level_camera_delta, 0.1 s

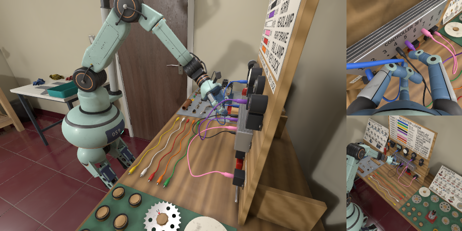R 203 289 554, 47 53 -71, -84 53 -15, 29, tips 0 28 103, 17 10 146, -16 10 146. Base. Camera 1305, -2 48 88, 100 4 0

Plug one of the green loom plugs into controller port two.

R472475522500500500499i500500500m500499499
